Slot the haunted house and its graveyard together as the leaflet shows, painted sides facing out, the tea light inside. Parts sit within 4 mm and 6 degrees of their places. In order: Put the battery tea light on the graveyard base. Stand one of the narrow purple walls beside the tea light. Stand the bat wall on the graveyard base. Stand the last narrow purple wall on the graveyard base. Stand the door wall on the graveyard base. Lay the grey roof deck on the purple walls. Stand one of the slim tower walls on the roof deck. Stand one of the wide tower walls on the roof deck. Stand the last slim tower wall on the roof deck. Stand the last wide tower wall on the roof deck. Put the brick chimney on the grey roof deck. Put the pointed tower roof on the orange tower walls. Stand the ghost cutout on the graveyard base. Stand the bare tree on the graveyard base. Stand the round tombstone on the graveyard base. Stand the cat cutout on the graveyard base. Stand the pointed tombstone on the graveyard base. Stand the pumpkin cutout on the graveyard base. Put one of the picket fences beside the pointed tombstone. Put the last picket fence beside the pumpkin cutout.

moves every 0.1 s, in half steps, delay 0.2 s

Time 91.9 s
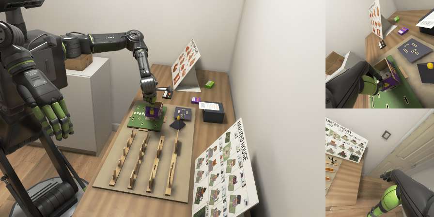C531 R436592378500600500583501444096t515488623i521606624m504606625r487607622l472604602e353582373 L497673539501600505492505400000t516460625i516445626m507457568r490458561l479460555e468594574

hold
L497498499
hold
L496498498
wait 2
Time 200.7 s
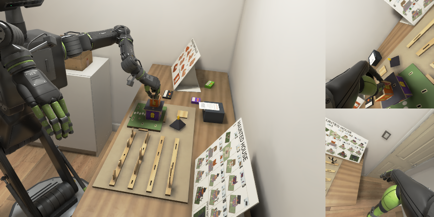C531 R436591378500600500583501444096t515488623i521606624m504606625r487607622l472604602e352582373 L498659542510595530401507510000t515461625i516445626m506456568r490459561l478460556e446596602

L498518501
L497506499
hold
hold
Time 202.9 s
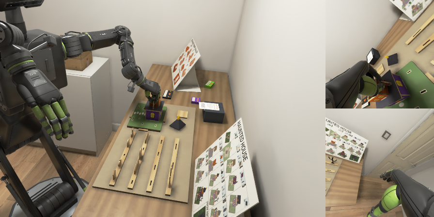C531 R436592378500600500583501444096t515488623i521606624m504606625r487607622l472604602e352582373 L498665542511595529401508509000t515461624i516446626m506456568r490459561l479460555e448596600

hold
L498500501
L498502501
L497504499
L497502499
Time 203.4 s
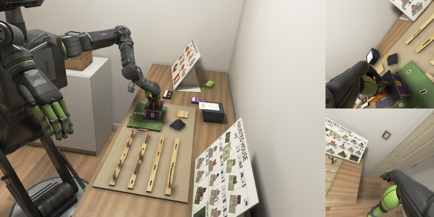C531 R436592378500600500583501444096t515488623i521606624m504606625r487607622l472604602e352582373 L498665542511595529401508509000t515461624i516446626m506456568r490459561l479460555e448596600

hold
hold
hold
hold
Lt500498499i500503499
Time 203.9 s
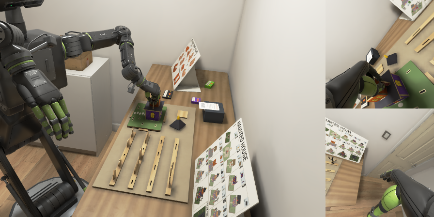C531 R436592378500600500583501444096t515488623i521606624m504606625r487607622l472604602e352582373 L498666542511595529401508509000t515461624i516446626m506456568r490459561l479460555e448596600

Lt500499500i500501500
Lt500502500i500498500
Lt500504500i499496500
Lt500508500i499491499m500500502r500500501l500500501
Lm500501503r500500502l500500502
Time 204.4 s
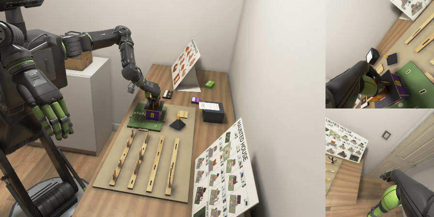C531 R436592378500600500583501444096t515488623i521606624m504606625r487607622l472604602e352582373 L498666542511595529401508509000t514462624i516445626m506456568r490459561l479460555e448596600

Lt500504500i499495500m500501504r500501503
Lt501501500r500501503l500500502
Lm500500502r500501503l500500502
Lm500499502
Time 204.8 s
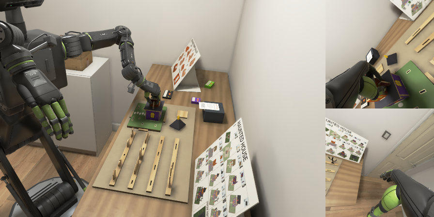C531 R436592378500600500583501444096t515488623i521606624m504606625r487607622l472604602e352582373 L498666542511595529401508509007t515469624i515437626m506457572r490460564l479460557e448596600

hold
Ll500501501
hold
L497490499t500505500i500495500
L497474499
L502458499498504501500
L512448497495510503500
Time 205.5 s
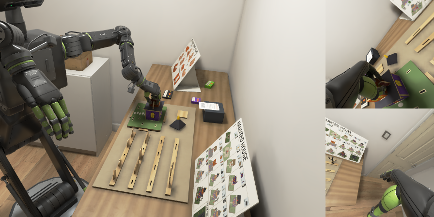C531 R436592378500600500583501444096t515488623i521606624m504606625r487607622l472604602e352582373 L498665542511595529401508509010t515471624i515435626m506456574r490460566l478461559e447596601

L533450492490518503500
L560462483487524505500
L579476476485528506500
L589488473485530509500
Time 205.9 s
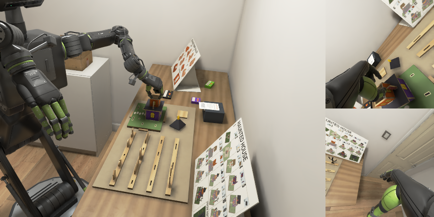C531 R436591378500600500583501444096t515488623i521606624m504606625r487607622l472604602e352582373 L506654540511597522402506521014t515474624i515432626m506456574r490460566l478461559e444596603

L587504474485530509500
L581520475485530509500
L568534481486528508500
L548548488488524507500
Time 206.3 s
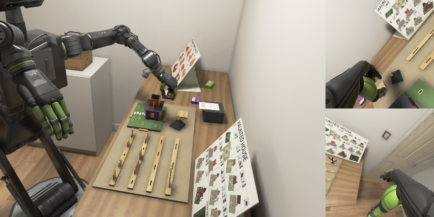C531 R436592378499600500583501444096t515488623i521606624m504606625r487607622l472604602e352582373 L522655534507599511408502539014t515474624i515432626m506456574r490460566l478461559e451593597

L528554493490520506500
L514552496492518507500
L504542500494512506500
L498530501497506502500
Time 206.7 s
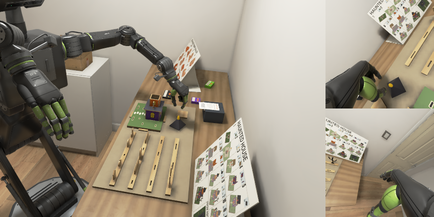C531 R436592378500600500583501444096t515488623i521606624m504606625r487607622l472604602e352582373 L532665531502600502416500555014t515474624i515432626m506456574r490460566l478461559e457594591

L497518502
hold
hold
hold
